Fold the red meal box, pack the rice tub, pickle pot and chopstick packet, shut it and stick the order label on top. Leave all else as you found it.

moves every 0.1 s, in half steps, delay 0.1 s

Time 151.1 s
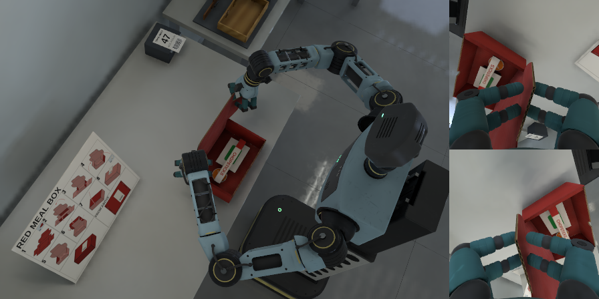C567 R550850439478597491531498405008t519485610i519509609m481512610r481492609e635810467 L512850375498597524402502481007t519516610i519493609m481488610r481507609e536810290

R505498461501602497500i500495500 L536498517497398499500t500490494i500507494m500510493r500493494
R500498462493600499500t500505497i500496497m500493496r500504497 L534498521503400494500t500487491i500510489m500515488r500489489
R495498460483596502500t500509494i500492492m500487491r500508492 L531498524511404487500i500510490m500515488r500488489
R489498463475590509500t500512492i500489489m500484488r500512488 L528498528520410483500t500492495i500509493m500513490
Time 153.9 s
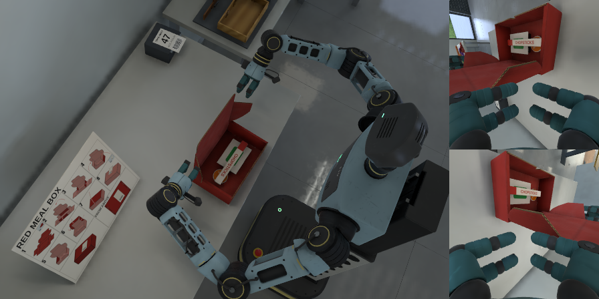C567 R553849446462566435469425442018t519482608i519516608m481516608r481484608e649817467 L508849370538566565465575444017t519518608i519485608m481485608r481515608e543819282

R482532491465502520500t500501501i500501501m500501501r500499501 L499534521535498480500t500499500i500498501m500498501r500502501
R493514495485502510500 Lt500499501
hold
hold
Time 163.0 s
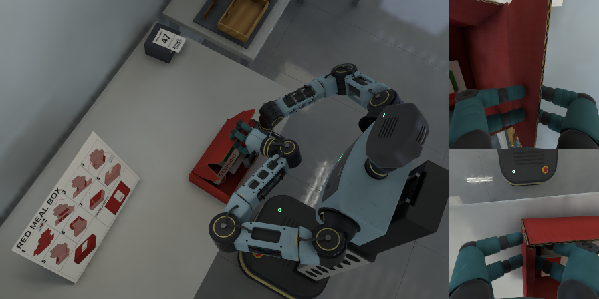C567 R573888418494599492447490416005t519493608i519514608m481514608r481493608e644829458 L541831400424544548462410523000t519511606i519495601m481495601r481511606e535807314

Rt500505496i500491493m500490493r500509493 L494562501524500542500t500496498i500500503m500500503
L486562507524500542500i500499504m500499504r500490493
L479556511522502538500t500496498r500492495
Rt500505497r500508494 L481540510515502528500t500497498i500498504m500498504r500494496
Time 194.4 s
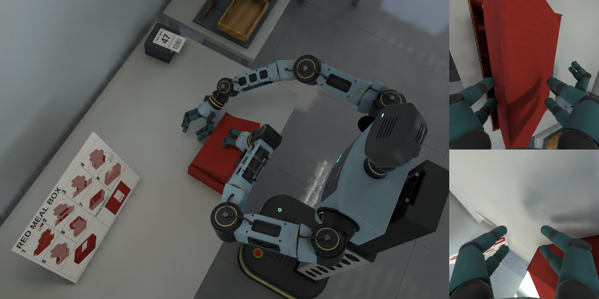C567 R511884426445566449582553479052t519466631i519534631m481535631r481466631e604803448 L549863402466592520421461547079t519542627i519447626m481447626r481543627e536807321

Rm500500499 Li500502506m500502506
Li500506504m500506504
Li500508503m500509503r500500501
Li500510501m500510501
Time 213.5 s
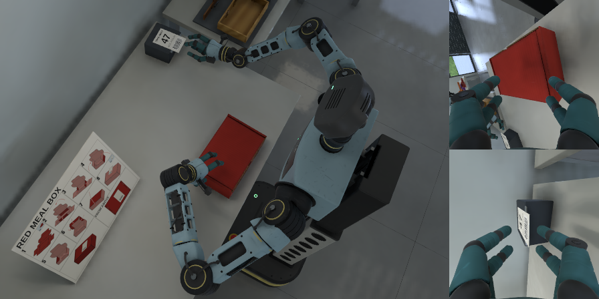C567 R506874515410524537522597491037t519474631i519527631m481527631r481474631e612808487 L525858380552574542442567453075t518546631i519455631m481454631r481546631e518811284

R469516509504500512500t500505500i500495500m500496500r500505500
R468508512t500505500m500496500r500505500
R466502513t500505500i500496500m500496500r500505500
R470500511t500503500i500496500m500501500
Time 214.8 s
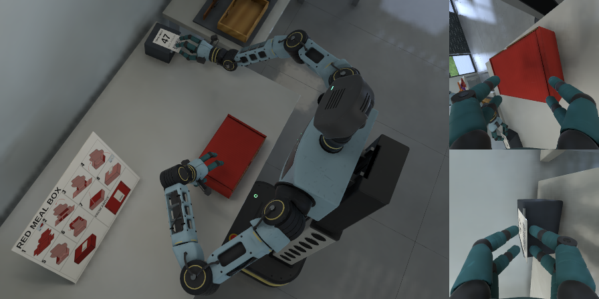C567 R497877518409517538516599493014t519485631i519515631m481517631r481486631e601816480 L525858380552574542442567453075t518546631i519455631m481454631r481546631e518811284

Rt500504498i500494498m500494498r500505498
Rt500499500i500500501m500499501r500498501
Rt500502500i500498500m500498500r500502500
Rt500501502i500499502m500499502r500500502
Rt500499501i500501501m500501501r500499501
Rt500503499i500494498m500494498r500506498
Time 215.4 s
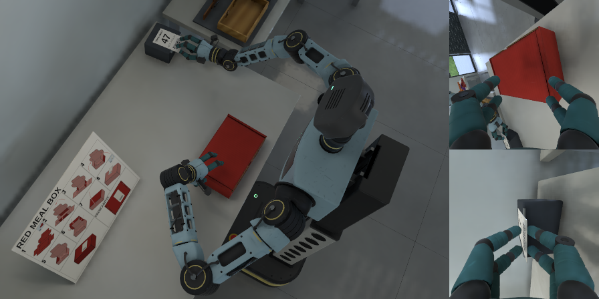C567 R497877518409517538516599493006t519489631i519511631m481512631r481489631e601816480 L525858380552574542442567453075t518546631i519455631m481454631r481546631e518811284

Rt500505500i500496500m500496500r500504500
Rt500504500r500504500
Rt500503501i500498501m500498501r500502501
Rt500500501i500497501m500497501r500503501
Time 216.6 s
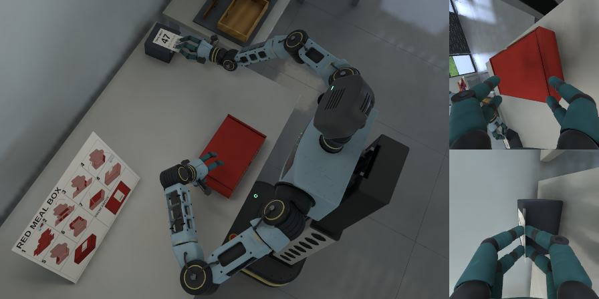C567 R497877518409517538516599493000t519494631i519506631m481506630r481495630e601816480 L525858380552574542442567453075t518546631i519455631m481454631r481546631e518811284

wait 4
R502500499
hold
hold
hold
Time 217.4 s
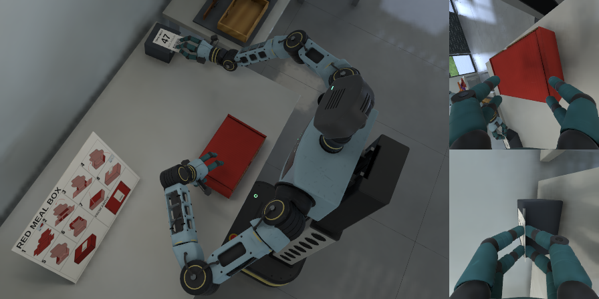C567 R497877518409517538516599493000t519494631i519506631m481506630r481495630e601816480 L525858380552574542442567453075t518546631i519455631m481454631r481546631e518811284

R502486499 L456500498500494500500
R502472499 L411500498500490500500
R500458500501500497500 L377498497500486500500
R500450500 L366498496500484500500
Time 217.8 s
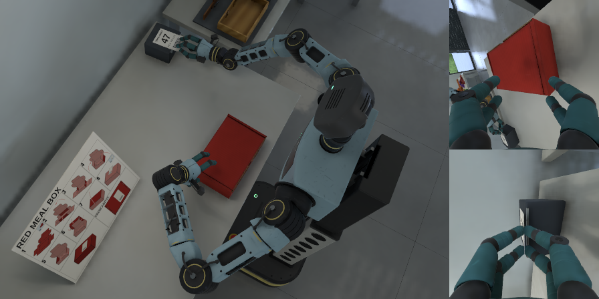C567 R497875518409517538516598493000t519494631i519506631m481506630r481495630e602815481 L516859380551574544444567451075t518546631i519455631m481454631r481546631e517811284

R500442500500500496500 L363498495500482500500
R500436500497500495500 L369500494501482502500
R498434496496500493500 L408500495
R500434487496498493500e516450523 L450500498
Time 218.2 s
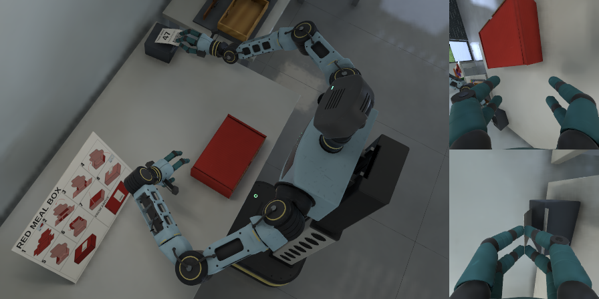C567 R496866518410520538519598492000t519494631i519506631m481506630r481495630e606810485 L494859380547574548449568447075t518546631i519455631m481454631r481546631e514812291

R508444453497498495500e517454520
R517454418 L496498497
R523466390498500496500 L501498497
R526474375
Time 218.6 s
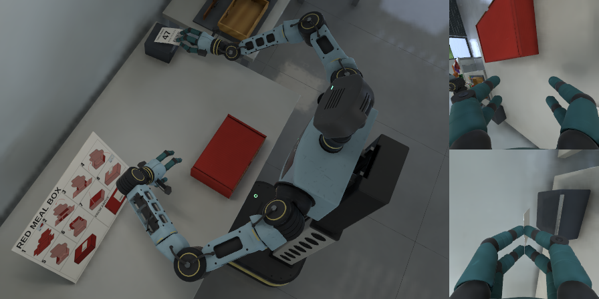C567 R497857510410524537522597491000t519494631i519506631m481506630r481495630e610802489 L490859380546574549449567446075t518546631i519455631m481454631r481546631e513812293

R527480367
R528480365
R528482365
R528484365
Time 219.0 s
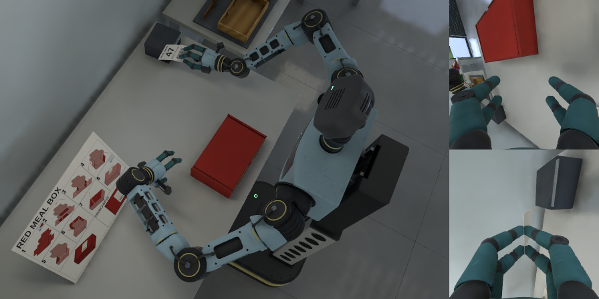C567 R501854488411525538523597490000t519494631i519506631m481506630r481495630e612800490 L490859380546574549449567446075t518546631i519455631m481454631r481546631e513812293

R528486365e468512489
R527488363
R529488362
R529490362500500500500
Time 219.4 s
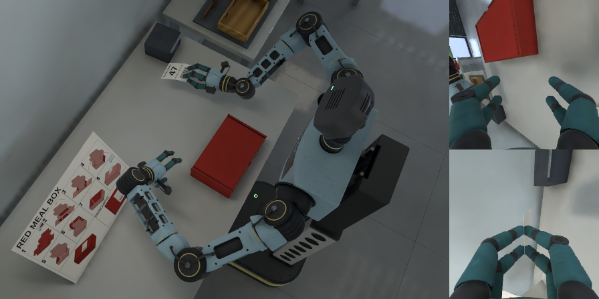C567 R505852466411525537523597491000t519494631i519506631m481506630r481495630e608802488 L490859380546574549449567446075t518546631i519455631m481454631r481546631e513812293

R530492364
R528494365
R528496365e431544448
R528498365e428546438
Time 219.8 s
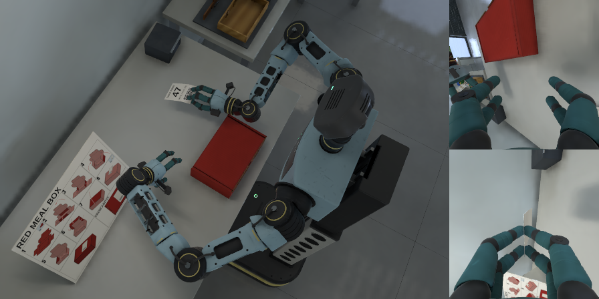C567 R510851444411525538523597491000t519494631i519506631m481506630r481495630e599808483 L490859380546574549449567446075t518546631i519455631m481454631r481546631e513812293

R530500364e428548429
R530500364e432550418
R531502366499500498500
R528504374
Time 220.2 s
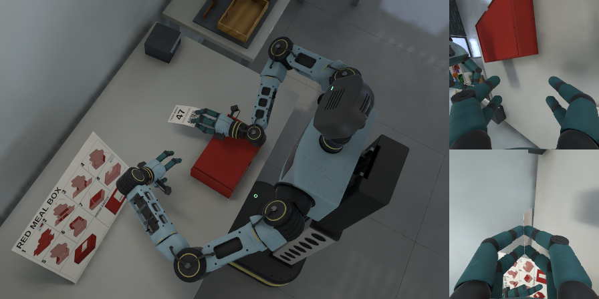C567 R514851421411525538523597491000t519494631i519506631m481506630r481495630e587816472 L490859380546574549449567446075t518546631i519455631m481454631r481546631e513812293

R521504409
hold
Rt500508496i500484491m500486493
hold
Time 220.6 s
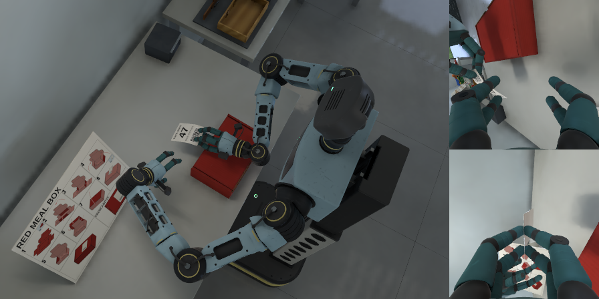C567 R516851407411526538524597490000t519494631i519506631m481506630r481495630e580822460 L490859379546574549449567446075t518546631i519455631m481454631r481546631e513812293

R503498501
hold
hold
hold
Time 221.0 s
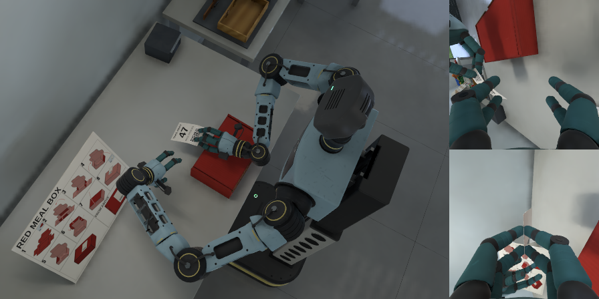C567 R516851406411526537524597490000t519494631i519505630m481506630r481495630e580822459 L490859380546574549449567446075t518546631i519455631m481454631r481546631e513812293

L504498503
hold
hold
hold
hold
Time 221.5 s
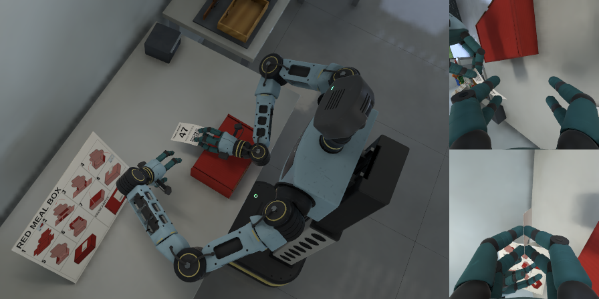C567 R516851406411526537524597490000t519494631i519505630m481506630r481495630e580822459 L490859380546574549449567446075t518546631i519455631m481454631r481546631e513812293

B496500498
B485499492
B469498483
B456498476
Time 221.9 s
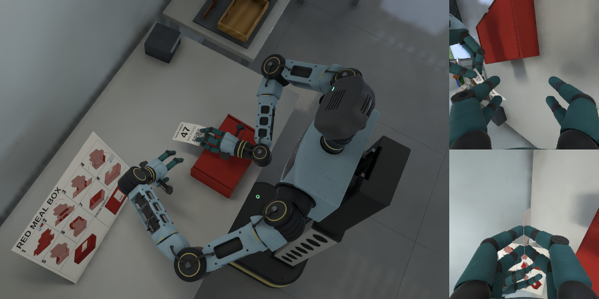C567 R522852407412527540524596489000t519494631i519505630m481506630r481495630e588822457 L495859381547574548448567447075t518546631i519455631m481454631r481546631e517812293

B448498471
B446497470
B450497473
B460498478
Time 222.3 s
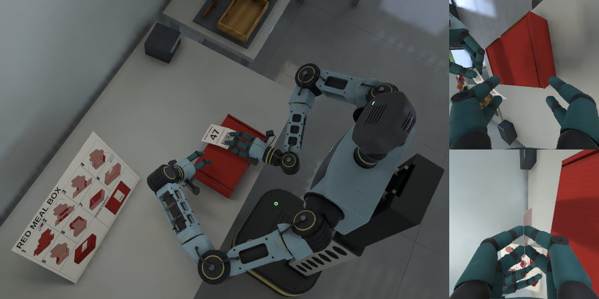C567 R546851404415526546523597488000t519494631i519505630m481506630r481495630e611823451 L517858380550574545444567452075t518546631i519455631m481454631r481546631e528812292

B474499485
B489500494
hold
hold
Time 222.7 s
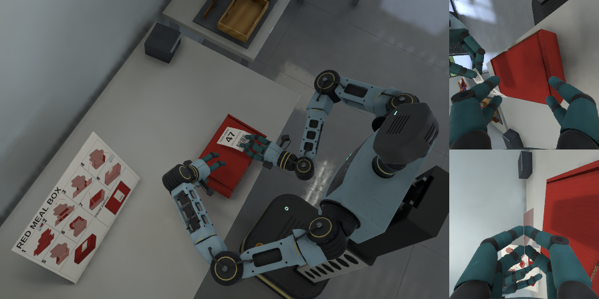C567 R556851402417526549522597487000t519494631i519505630m481506630r481495630e626822446 L526858380552574543442567454075t518546631i519455631m481454631r481546631e536812291

hold
hold
hold
hold
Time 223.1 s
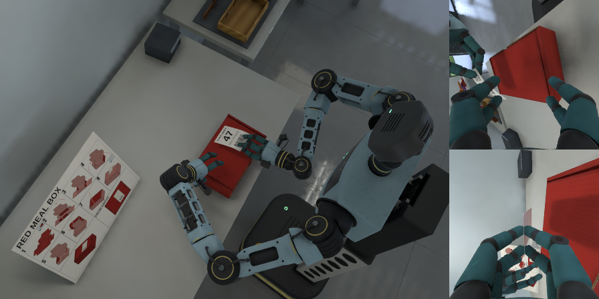C567 R555851403417526549522597487000t519494631i519505630m481506630r481495630e625822446 L525859380552574543442567453075t518546631i519455631m481454631r481546631e536812291

hold
hold
R503512501
R503522498
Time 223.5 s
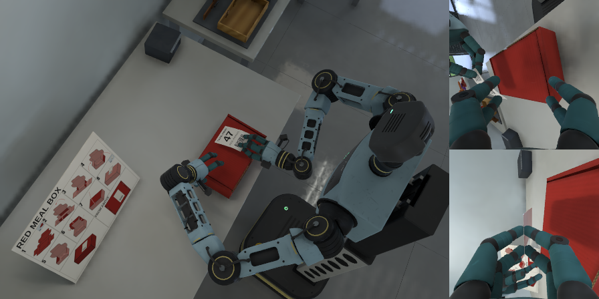C567 R555852403417526549523597487000t519494631i519505630m481506630r481495630e626822446 L525859380552574543442567453075t518546631i519455631m481454631r481546631e536812291

R503532498
R503536498
R502542499497500495500
R503548501493502490500
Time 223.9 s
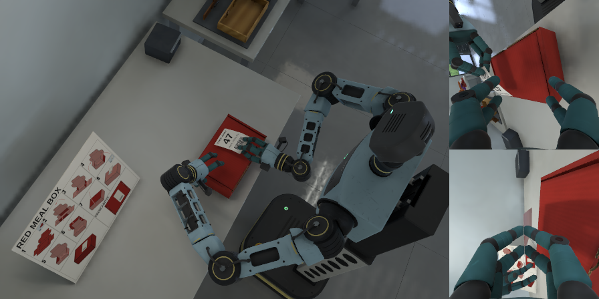C567 R555857402417526549523597487000t519494631i519505630m481506630r481495630e626824445 L525859380552574543442567453075t518546631i519455631m481454631r481546631e536812291

R506546498489500484500
R508540497487500478500 L506498505
R512530496485500474500 L523498537
R511526495482500471500 L543500572
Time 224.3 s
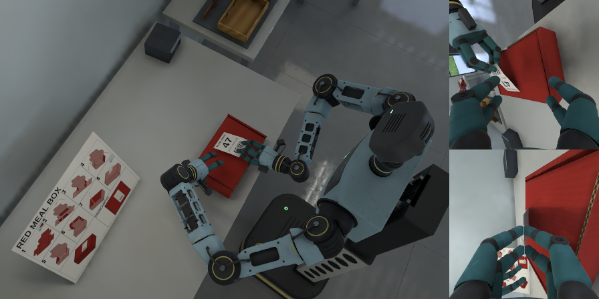C567 R556865402420537548531593481000t519494631i519505630m481506630r481495630e628826444 L526859380552574543442567453075t518546631i519455631m481454631r481546631e536812291

R510520498482500471500 L560500600
R507518500483500473500 L568500611
R503514501486500476500 L567500614
R502510499489500481500 L568502611e501512589
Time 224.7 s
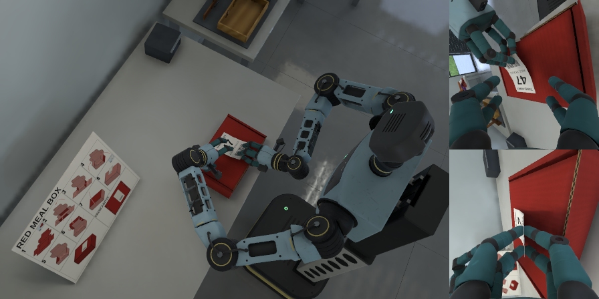C567 R557869401428554544546584472000t519494631i519505630m481506630r481495630e629827445 L535859396552574542442567453075t518546631i519455631m481454631r481546631e536815300

R502506499 L560506600
L552512586
R502500499499498498500 L537522560
L525530539
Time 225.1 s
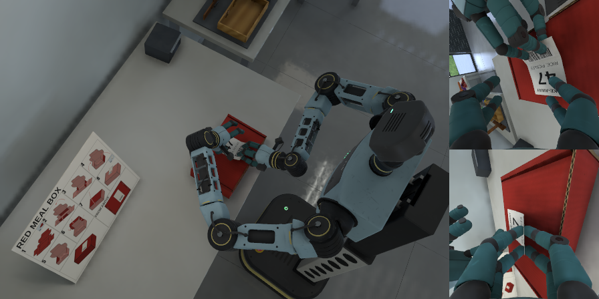C567 R557870401431560541551580469000t519494631i519505630m481506630r481495630e629826446 L544860412552574542442567453075t518546631i519455631m481454631r481546631e536817314

L514538520
Ri500486492m500486492 L507542507500500500500
L503532501
L503522498
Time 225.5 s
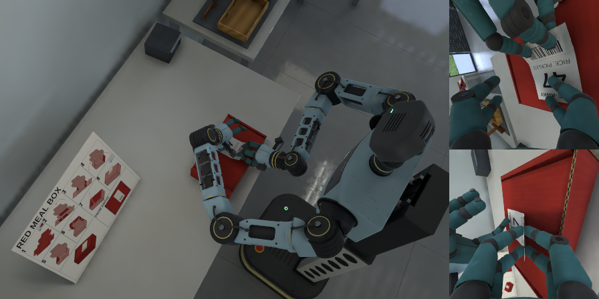C567 R557870401431560541552580469000t519494631i519506630m481506630r481495630e629826446 L546866416552574542442567453072t518543631i519455631m481454631r481543631e538819319

Lr500504500
Lt500506500r500507500
Lt500508500r500508500
Lt500509500r500510500
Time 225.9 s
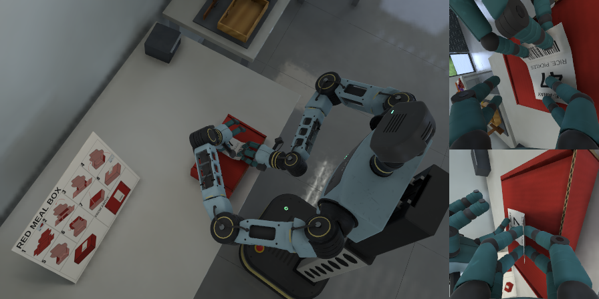C567 R557870401431560541552580469000t519494630i519506630m481506630r481495630e629826446 L546866416551575541442566453069t519540631i519455631m481454631r481540631e539819320

R500496500t500504499i500492497m500493497r500508497 Lt500510500r500511500
R498492501t500499500i500499500m500499500r500499500 Lt500511500r500512499
R497488502t500498500i500502500m500502500r500498500 L506514501t500512500r500513499
R497486502t500496500i500504500m500504500r500496500 Lt500512500r500514499
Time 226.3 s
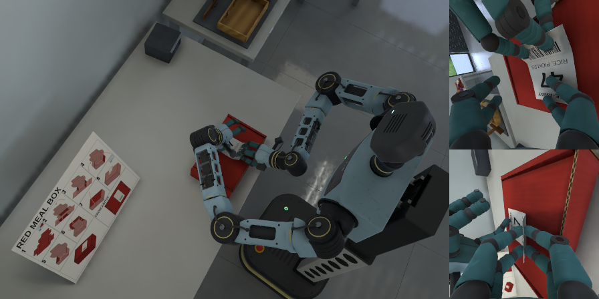C567 R557870401431560541552580469000t519493631i519507631m481507631r481493631e629826446 L546866416551575541442566453070t519541631i519455631m481454631r481541631e539819320

R502484499502500503500t500491500i500509500m500509500r500491500 Lt500513500r500514499
R511484495504502509500i500509499m500510500r500491500 Lt500513499r500515499
R520484491507502514500i500508498m500506500 Lt500513499r500515499
R530482484510500518500 Lt500514499r500516498
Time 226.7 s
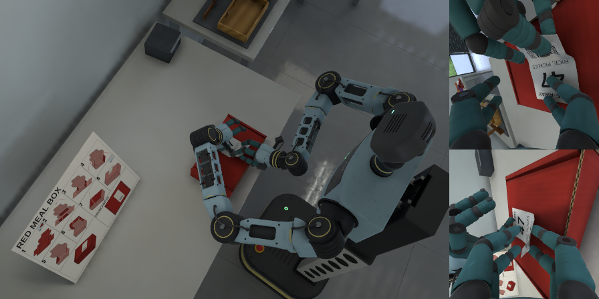C567 R557868401430557542549582470019t519485631i519520633m481516631r481485631e629825446 L546866416552575541442566453071t519543631i519455631m481454631r481542631e539819320

R538480478512500521500t500499500 Lt500515499r500517498
R543478475513500522500i500496497 Lr500518498
R538482481510502518500i500494498m500499500 Lt499516498r500518498
R527488486507502510500i500493497 Lt498516498r500519498
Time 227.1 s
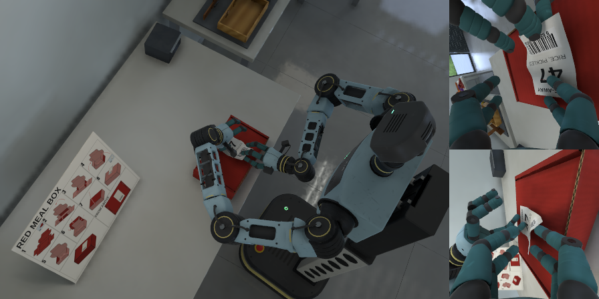C567 R561865399423546545539589476023t519484631i519523632m481517631r481483631e629827445 L547866416552575541442566452072t520543632i519455631m481454631r481543631e539819320

Ri500492497
Ri500491497 Lt498517497r500519497
Ri500492498 Lr500520497
Ri500498501 Lt499517497
